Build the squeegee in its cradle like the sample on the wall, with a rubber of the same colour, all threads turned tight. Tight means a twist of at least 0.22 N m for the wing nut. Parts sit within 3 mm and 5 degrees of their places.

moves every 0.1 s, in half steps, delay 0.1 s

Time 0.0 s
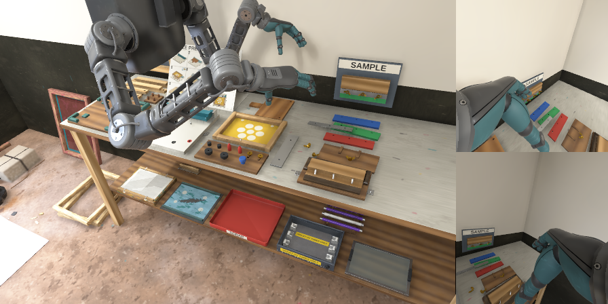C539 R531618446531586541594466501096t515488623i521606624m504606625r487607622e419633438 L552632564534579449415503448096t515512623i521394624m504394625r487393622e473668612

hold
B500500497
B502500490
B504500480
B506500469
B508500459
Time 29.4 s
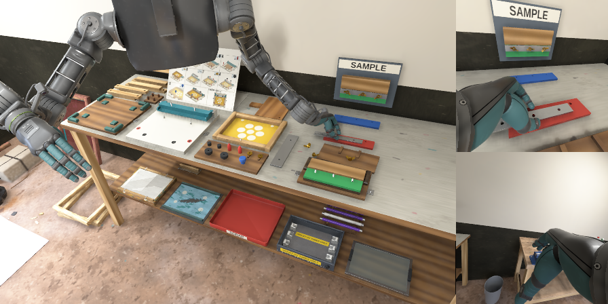C539 R408617387551586498553466422096t515488623i521606624m504606625r487607622e339633476 L597719532552581473455500411012t515473624i515435625m507457574r490460566e516653596

Lt500495500i501506500
Lt500501500i500503500
Lt500497499i500504499m500500499r500500499
Lt500493498i501506498m500500497r500500497
hold
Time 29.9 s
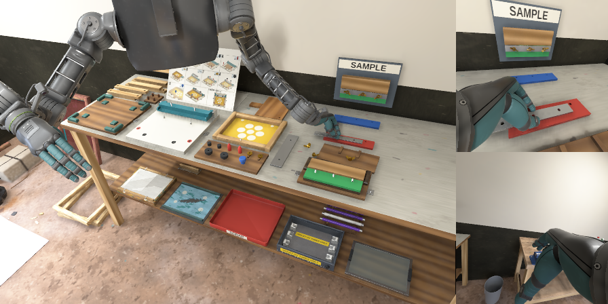C539 R408617387552586498553466422096t515488623i521606624m504606625r487607622e339633476 L597719532552581473455500411005t515469624i516441626m507457574r490460566e516653596

Lt500494499i501504499m500500497r500500497
Lm500500497r500500497
Lm500500497r500500497
Lm500500497r500499498
Lr500499498
hold
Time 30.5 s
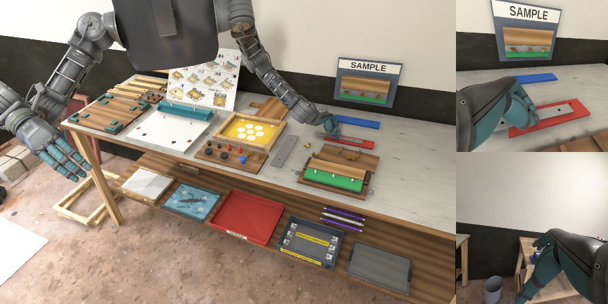C539 R408618387552586498553466422096t515488623i521606624m504606625r487607622e339633476 L597719532552581473455499411000t516465624i516443625m507456568r490459561e516653596

Lt500495498i501505498m500500498r500499498
Lt500493498i501507497
L500500500t500494498i501506498m500500497r500499498
L500498500t500497499i500504499m500499499
L500494500r499500500
L500488500m500500501r500500501
L500476500t500496499
L499466493
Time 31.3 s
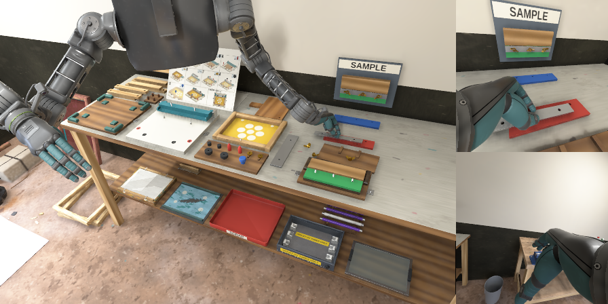C539 R408617387551586498553466422096t515488623i521606624m504606625r487607622e339633476 L597718532552581473455499411001t516465624i516443625m507456565r490458558e516652596

L489464463e510508487
L478468429500498500500t500495499i500505498e514526461
L468476402t501494499i501506498e516540436
L464484395500496500500t501493498i501507498m500499499r500500499e513546422
L464490395500496500500t501491497i501508497m500499498r500499498e513544414
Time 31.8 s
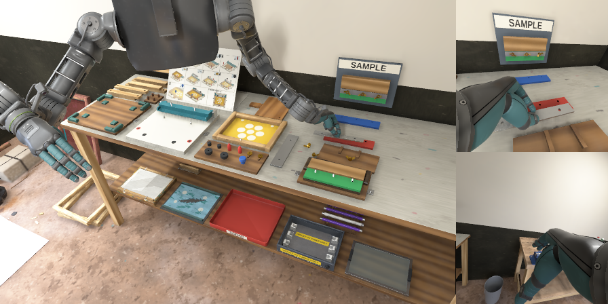C539 R408617387551586498553466422096t515488623i521606624m504606625r487607622e339633476 L593710520553581473455499411001t515465624i516443625m507456566r490458559e518656590

L465490394500496500500t501490497i501509497e511540408
L467488392500496500500m500500498e508534405
L465488394r500500499e505530402
L465490394500496500500e504526401
L464490392e501520398
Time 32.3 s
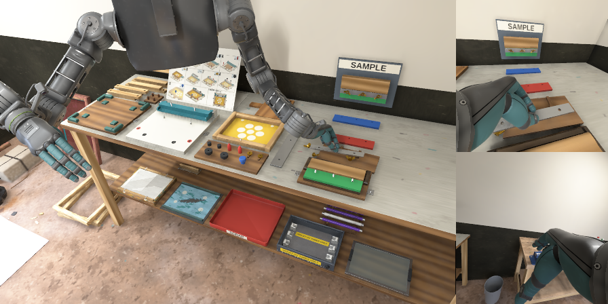C539 R408617387551586498553466422096t515488623i521606624m504606625r487607622e339633476 L584707493554581475458500409001t515465624i516443625m507455563r490457557e520666567

L464488392499496501500t501494498i501506498e497512397
L467490398t501497499i501504499m500500501r500500501
L475506426m500500502r500501502
L486518460
L494516489t500496499m499501502r500501502
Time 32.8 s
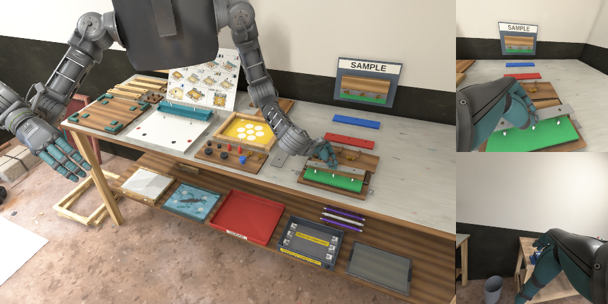C539 R408617387551586498553466422096t515488623i521606624m504606625r487607622e339633476 L576706468554581476461499408001t515465624i516443625m507455564r490457557e519669543

L499506499500500500500
hold
Lm500500501
L500500500
L501502499501500504500
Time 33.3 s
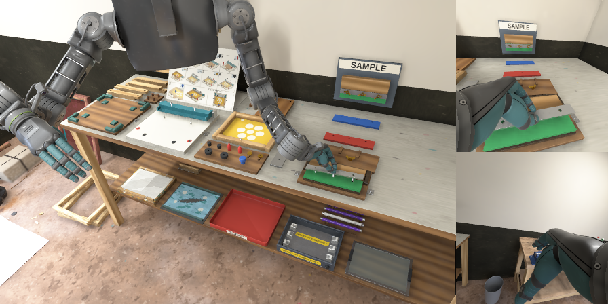C539 R408617387551586498553466422096t515488623i521606624m504606625r487607622e339633476 L575708466554581477461500408000t515465624i516443625m506456566r490458559e518669541

L504502499503500511500
L506504500504500513500
L504506501
L503510503
L501508504
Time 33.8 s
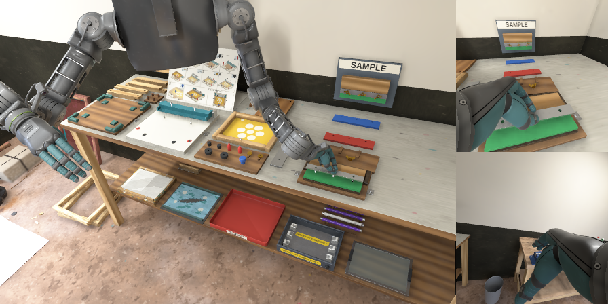C539 R408617387552586498553466422096t515488623i521606624m504606625r487607622e339633476 L576709466549585478461499408000t515465624i516443625m506456567r490458559e519669540

L501508504
L500506503
L501506501
L500506500
L500506500
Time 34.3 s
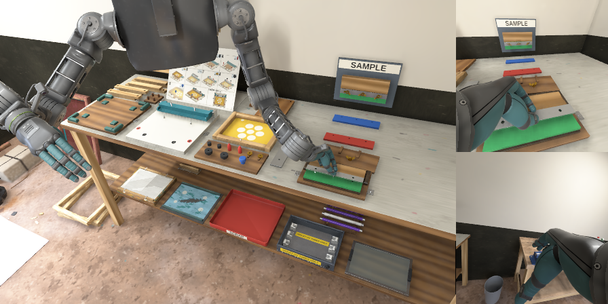C539 R408617387551586498553466422096t515488623i521606624m504606625r487607622e339633476 L576711467549585478461499408000t515465624i516443625m506456567r490458559e519669540

L499506499
L500506500
L500508500
hold
hold
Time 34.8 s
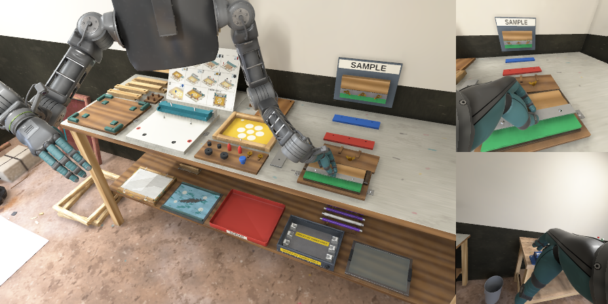C539 R408617387551586498553466422096t515488623i521606624m504606625r487607622e339633476 L576712467549585478461499408000t515465624i516443625m506456567r490458559e518669540

L501500499
Lt501495498i500505498
Lt501493498i500506498m500500499r500500499
Li501507497m500500498r500499499
Lt501497499i500503499m500500501r500500501
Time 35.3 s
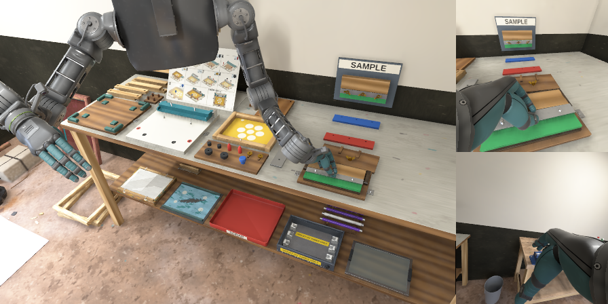C539 R408617387551586498553466422096t515488623i521606624m504606625r487607622e339633476 L576713467549585478461499408000t514465624i516443625m506456566r490458559e518669540

Lt501503500i500495500m500502504r500501505
Lt501508500i499490500m500500507r500502507
Lt501509501i499489501m500500506r500501506
Li499491501m500499504
Lt500503500i499494500m500500502
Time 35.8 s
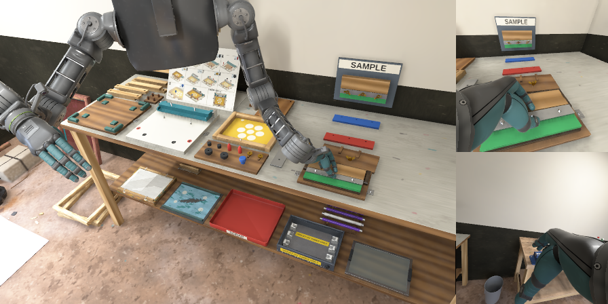C539 R408617387551586498553466422096t515488623i521606624m504606625r487607622e339633476 L576713467549585478461499408007t515469624i516438625m506457571r490459564e518669540

Li499495500
Lm500500501
hold
L499500501i499497501
L499496501
L499490501
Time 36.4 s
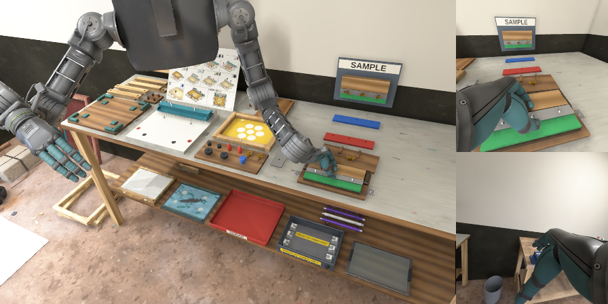C539 R408617387551586498553466422096t515488623i521606624m504606625r487607622e339633476 L576712467549585478461499408015t515474624i515431625m506456574r490459566e518669540

L501478501i500501500
L504466507i501502500
L517464531i501503499e518498533
L532470561499502499500i500502500
L545482582500502497500e509498575
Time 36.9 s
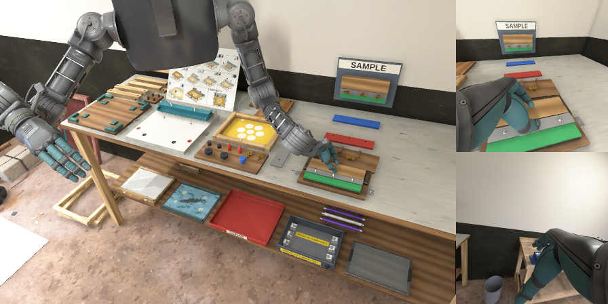C539 R408617387551586498553466422096t515488623i521606624m504606625r487607622e339633476 L578706471549585478461499408015t515474624i516432625m506456574r490459566e520669543

L546496587500502497500e497496576
L545512585500502497500e487496572
L543522584500502497500e485492568
L536524571500502497500
L528520551
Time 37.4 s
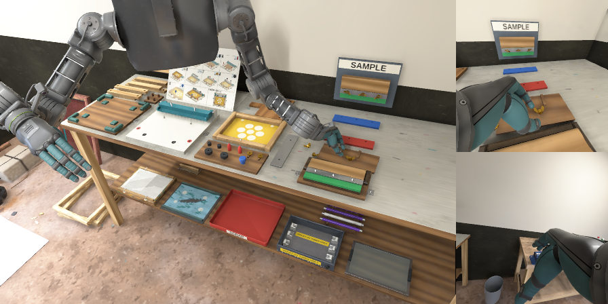C539 R408617387552586498553466422096t515488623i521606624m504606625r487607622e339633476 L589707492550584477459499409015t515474624i515432626m506456574r490459566e519668561

L515512527
hold
hold
hold
L524522487501498499500
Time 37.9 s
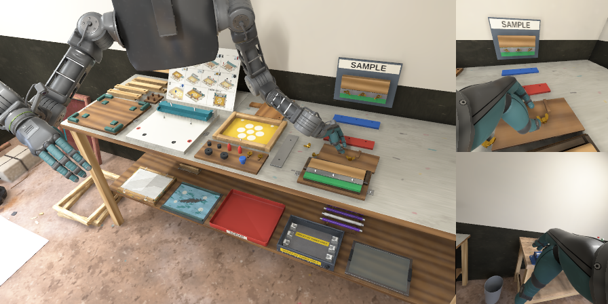C539 R408617387551586498553466422096t515488623i521606624m504606625r487607622e339633476 L592709497550583476458500409015t515474624i515432626m506456574r490459566e518667567

L543542478500496497500
L540550478
L518542490
L503528500
hold
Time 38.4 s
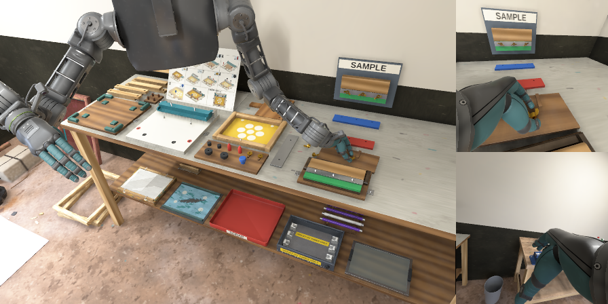C539 R408617387551586498553466422096t515488623i521606624m504606625r487607622e339633476 L599719494552583478460500408015t515474624i515432626m506456574r490459566e521667560

hold
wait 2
Lt500496501i501507500
hold
Lt500496500i501507499
Lt500494500i500507500
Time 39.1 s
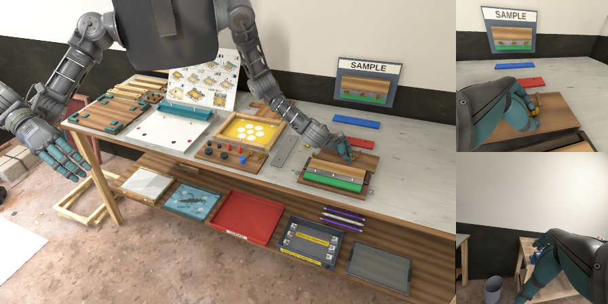C539 R408617387551586498553466422096t515488623i521606624m504606625r487607622e339633476 L599719494552583477460500408010t515472625i516437626m506456574r490459566e521667560

Lt500494500
Li500505500
Lt500494499i501507499
Lt500498499i501505499
Lt500494498i501506498m500500499
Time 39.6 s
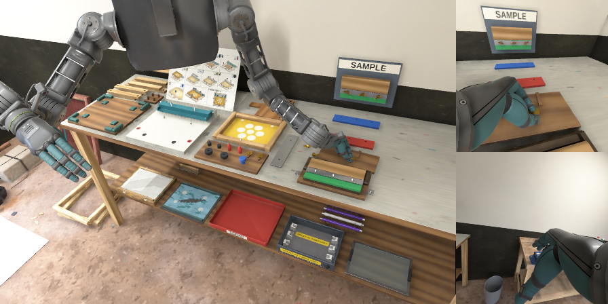C539 R408617387551586498553466422096t515488623i521606624m504606625r487607622e339633476 L599719494552583477460500408000t515466625i516444626m506456574r490459566e521667560

Lt501489496i502510496m500500497r500500497
Lt501486496i502511496
Li502511496m500500497r500500497
Lm500500497r500500497
Lt502489496i502512495m500500497
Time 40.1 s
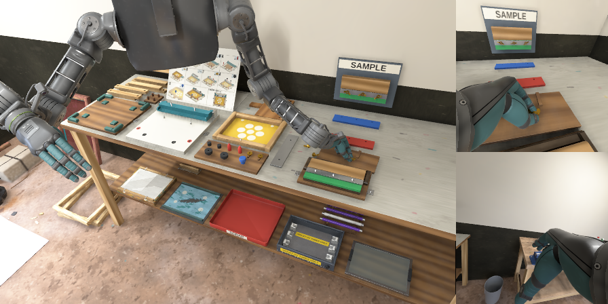C539 R408617387551586498553466422096t515488623i521606624m504606625r487607622e339633476 L599719494552583477460500408000t515464624i517445626m506456571r490459563e521667560

Lm500500497r500500497
hold
Lm500500497r500499497
hold
hold
L500498500t503488497i501511496m500500497r500499498
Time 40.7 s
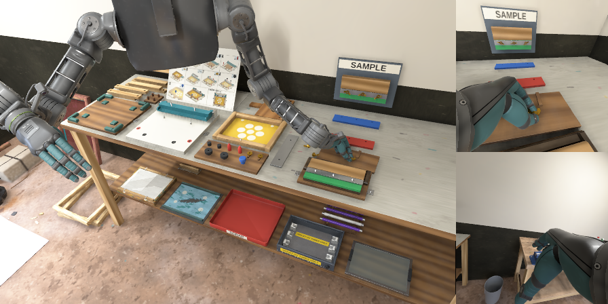C539 R408617387551586498553466422096t515488623i521606624m504606625r487607622e339633476 L599719494552583477460500408000t515464624i517445625m507456566r490458558e521667560

L500496500
L500492500e508498503
L500482500m500499499r499499499
L503472506
L512472533500496500500
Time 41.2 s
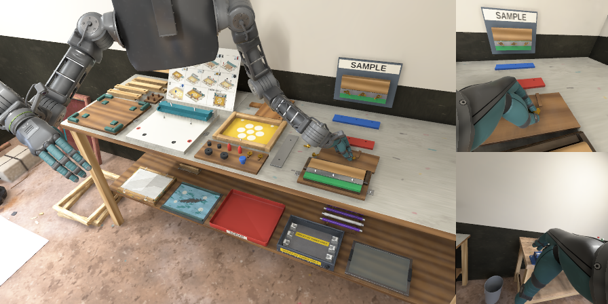C539 R408618387551586498553466422096t515488623i521606624m504606625r487607622e339633476 L598718494552583477460500408000t516464625i517445626m507456563r490457556e522667561

L524482561500494500500
L530494582500492500500
L533502588501490499500e500486551
L533506591501490499500e501484550
L533506585500490500500e500484545
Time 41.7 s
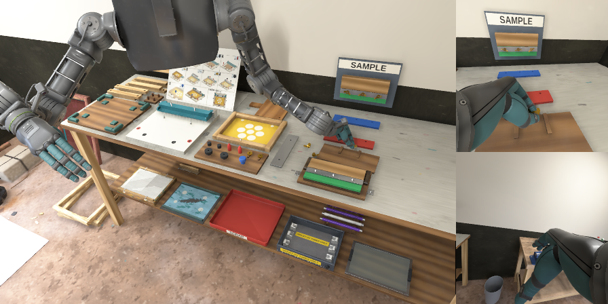C539 R408617387552586498553466422096t515488623i521606624m504606625r487607622e339633476 L604714509553583480465500406000t516464625i517445626m507455563r489457555e521665570

L525514565
L514524540500496500500
L506524517
L501518504
hold
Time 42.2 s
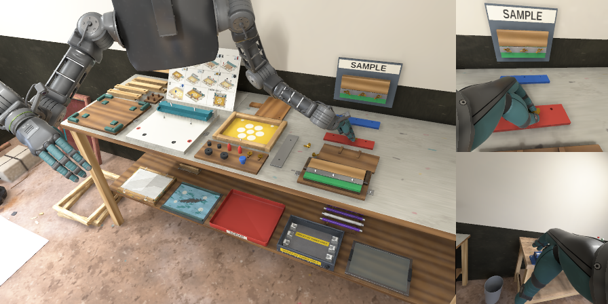C539 R408617387551586498553466422096t515488623i521606624m504606625r487607622e339633476 L609718523554583483470500405000t516464625i517445626m507455563r489457555e521663577

L499504499
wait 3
Lt501494498i501506498
Lt499500500i500501500
Lt500502500i500498500
Lt500504500i499496500
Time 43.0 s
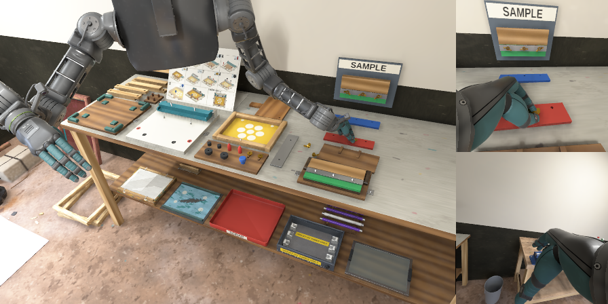C539 R408617387551586498553466422096t515488623i521606624m504606625r487607622e339633476 L609719523554583483470500405000t516465625i517444626m507455563r489457555e520663576

Lt500510499i499489499m500500502r500501502
Lt500511499i499487499m500503504r500501505
Lt500507500i499491500m500501507
Lt499502500m500500504r501501505
Lm500500506r501501505
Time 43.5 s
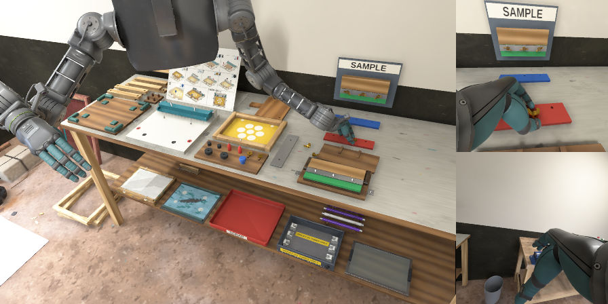C539 R408617387551586498553466422096t515488623i521606624m504606625r487607622e339633476 L609719523554583483470500405016t516475624i516432625m507457567r489458560e520663576

Lm500500502
Lm500500502r500501504
Lm500500502
hold
hold
L500496500m499499502
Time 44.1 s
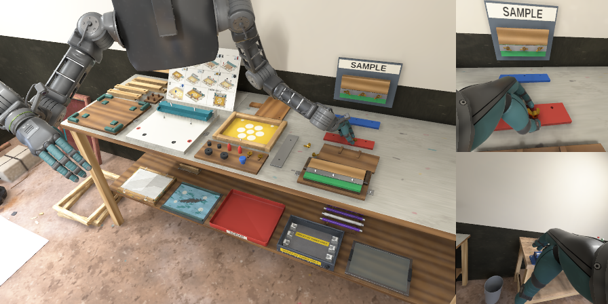C539 R408617387551586498553466422096t515488623i521606624m504606625r487607622e339633476 L609719523554583483470500405016t515475624i515431626m507457573r490460566e520663576

L500492500
L500482500m500499501
L497472500
L479468496500510500500
L443476491500528500500e481478558
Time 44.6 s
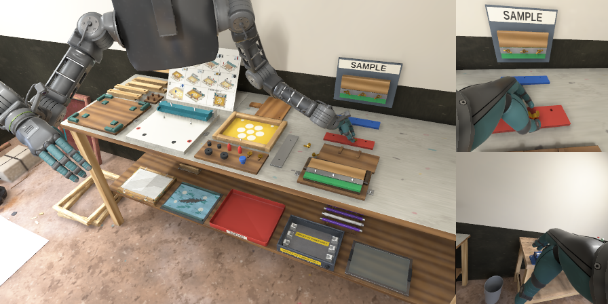C539 R408617387551586498553466422096t515488623i521606624m504606625r487607622e339633476 L609716523554583483470500405016t515475624i515431626m506456574r490460566e520663577

L414488487500542500500e491454590
L401496485501550501500e495444595
L401498482500550500500e488446582
L400498481500550500500e480450571
L400500481500550500500e484448564
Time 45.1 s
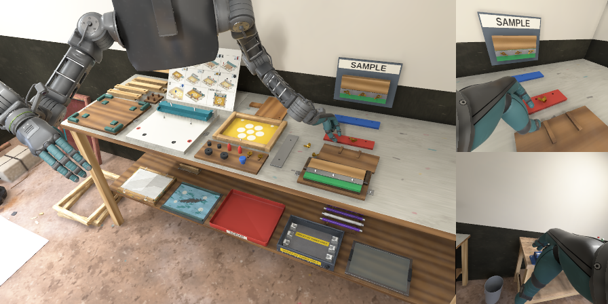C539 R408618387552586498553466422096t515488623i521606624m504606625r487607622e339633476 L590712519545583467440501420016t515475624i515431626m507456574r490460566e517653595

L403498481500550500500e491446557
L412498482500546500500e498452547
L428498487500538503500e503462534
L452500491500524503500e504474521
hold
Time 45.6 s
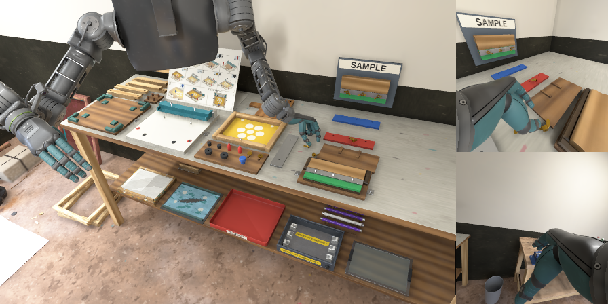C539 R408618387551586498553466422096t515488623i521606624m504606625r487607622e339633476 L566712515528583452413501450016t515475624i515431626m507456574r490460566e515641608

L496500499
hold
hold
hold
L513520476499496499500t500496500i500506500
L523540458499492499500
